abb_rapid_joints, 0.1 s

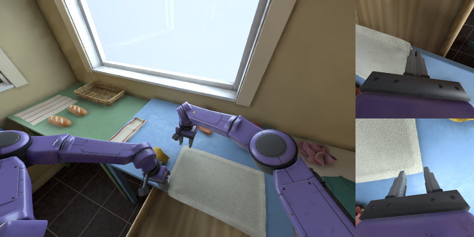R joints 100 -7 58 50 93 89 -141, 580 36 884, -1 -3 -100, 26 97 -4, 43. L joints 102 54 60 128 79 61 -141, 358 101 855, -8 -35 -93, 20 91 -36, 3. Torso joints 729. Base. Head 9 41. Camera 133 13 1453, 74 11 -66, 15 -99 0
T_ROB_R: MoveAbsJ [100.0,-6.9,58.4,50.1,92.9,88.7,-141.4], vmax, fine, tool0;
T_ROB_R: g_MoveTo 43.1;
T_ROB_L: MoveAbsJ [101.6,54.0,60.3,128.3,79.0,61.2,-141.3], vmax, fine, tool0;
T_ROB_L: g_MoveTo 2.6;
Set_torso [729.0];
Set_base [0.0,0.0,0.0];
Set_head [8.6,41.3];

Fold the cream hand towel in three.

T_ROB_R: MoveAbsJ [97.3,-9.2,57.4,46.3,92.4,88.7,-142.2], vmax, fine, tool0;
T_ROB_L: MoveAbsJ [101.9,54.2,60.2,128.4,79.3,61.9,-141.1], vmax, fine, tool0;
T_ROB_L: g_MoveTo 0.0;
